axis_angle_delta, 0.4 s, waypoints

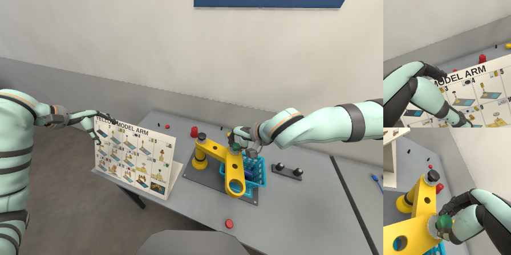R 400 -145 260, 0 1 -100, 92 40 0, 18, tips 6 25 103, 21 52 105, 5 59 106. L 419 310 309, -3 -42 -91, -100 9 0, 81, tips 13 10 103, 18 -89 104, 3 -90 105. Base. Head 2 40. Camera 115 5 631, 72 2 -70, 3 -100 0

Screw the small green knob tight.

right position: 0.1 0.0 0.0; rotation: -0.02 0.00 -1.00 35.9; gripper: 0.0; thumb: 1.3 2.2 -0.8; index: -0.3 -1.0 -0.4; middle: -0.1 -2.0 -0.9
left position: 0.0 0.0 0.0; rotation: 0.90 -0.43 0.02 0.1; index: 0.0 0.0 0.0
base: 0.0 0.0 0.0
